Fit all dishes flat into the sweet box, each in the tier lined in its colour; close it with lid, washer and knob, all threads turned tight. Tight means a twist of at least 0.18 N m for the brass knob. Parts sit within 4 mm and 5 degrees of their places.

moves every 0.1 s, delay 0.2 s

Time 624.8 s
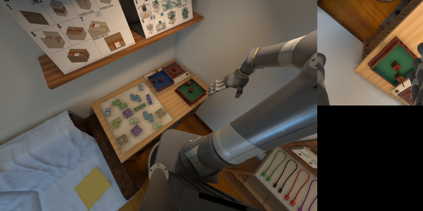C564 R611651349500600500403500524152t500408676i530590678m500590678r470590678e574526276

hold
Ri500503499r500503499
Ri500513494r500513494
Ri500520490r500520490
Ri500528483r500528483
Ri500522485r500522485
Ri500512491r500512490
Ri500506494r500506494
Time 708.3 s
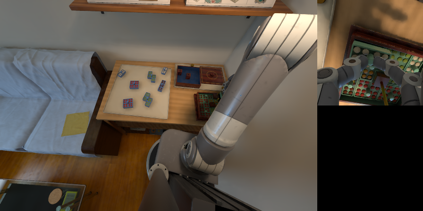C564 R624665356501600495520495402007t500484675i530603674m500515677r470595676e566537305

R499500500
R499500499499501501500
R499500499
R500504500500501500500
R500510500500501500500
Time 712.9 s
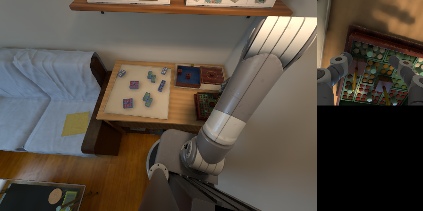C564 R623671356500600494519494402107t500435683i530603672m500565684r470603672e567540308

Rt500489496
hold
R500499500t500505498i500491500m500492500r500491500
R500497500t500511499i500487500m500488500r500487500
R500494500m500489499r500489499
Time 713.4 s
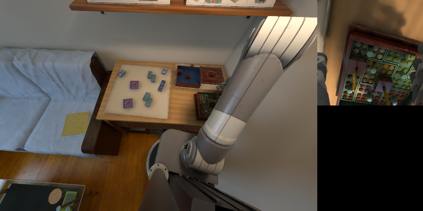C564 R623671356500600494519494402152t500408677i530591678m500590678r470591678e566540308

R500493500t500509499i500490499m500490499r500489499
R501491500t500507500i500489500m500489500r500488500
R501490500t500507500i500489500m500488500r500487500
R500489500t500507500i500488500m500488500r500487500
R500489500t500507499i500489500m500488500r500488500
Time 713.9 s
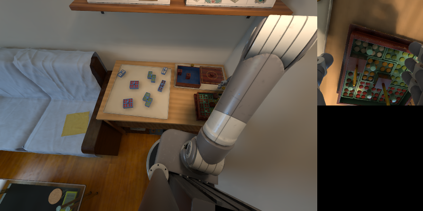C564 R624667356500600495519495402124t500423676i530571678m500571678r470570678e565538306

R500489500t500508499i500489500m500488500r500487500
R500489500t500508499i500488500m500488500r500487500
R500489500t500509500i500488500m500488500r500488500
R499490501t500510500i500488500m500488500r500488500
R496490504500498500500t500511500i500488500m500488500r500488500
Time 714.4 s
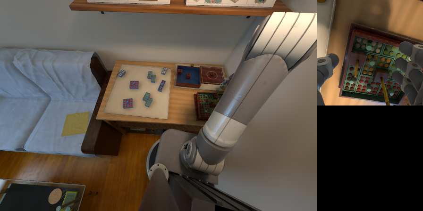C564 R624661356500600495519495402096t500434676i530554678m500552678r470551678e564536304

R491491510500494500500t500511500i500489500m500495500r500495500
R483492518499490500500t500511500i500495500m500495500r500495500
R474494528499485500500t500512500i500496500m500496500
R468497535500480500500t500512500
R465500538500478500500t500501500i500499500m500499500r500499500
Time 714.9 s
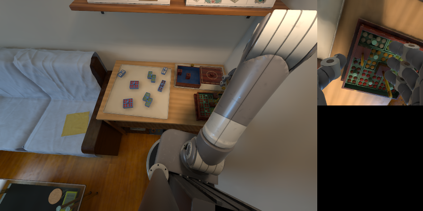C564 R618656362501600494530494405069t500448676i530540678m500541678r470540678e561535304

R464502540499478499500t500505499i500495499m500496499r500496499
R463505540499478499500t500503500i500499500m500499500r500499500
R462507540500478500500t500505500
R463508539500478500500t500501500i500501500
R464509539500478500500t500508499i500496500m500496500r500496500e495514518
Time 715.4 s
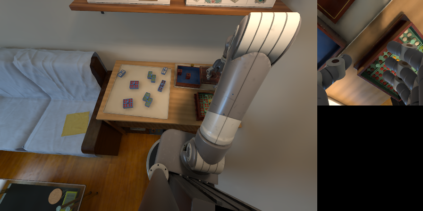C564 R598657383505600494566492425057t500457676i530537678m500537678r470536678e555540312

R463510540501477500500t500502500i500501500m500501500r500501500e495516518
R463510540501477499500t500505500i500498500m500498500r500498500e492518519
R463510539501478499500t500499501i500502500m500502500r500502500
R467510536501480500500
R473511530501483500500
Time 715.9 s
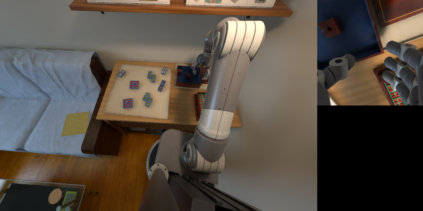C564 R578662405508600496591491460051t500462675i530536678m500536678r470536678e551550323

R481511522501488500500
R488510512501493500500
R496510505
R500509501
R500510500500500500500
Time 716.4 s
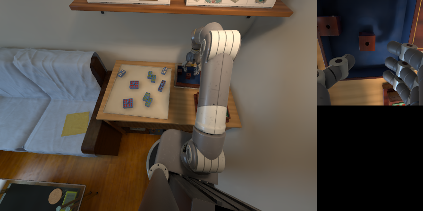C564 R566668417509600498598491483054t500460676i530537678m500537678r470537678e548558330

R500510500
R500509500
R501508500
R501507500
R500505500
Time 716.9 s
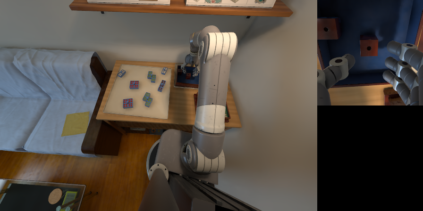C564 R566673418509600498598491483054t500460676i530537678m500537678r470537678e548560331

R500503499
hold
hold
hold
R500502500
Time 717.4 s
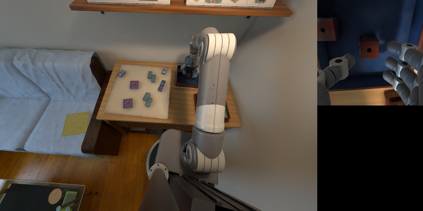C564 R566675417509600498598491483054t500460676i530537678m500537678r470537678e548561332

R500505499
R500511499500500501500
R500514499
R500516499
R500516499t500505500i500496500m500496500r500496500
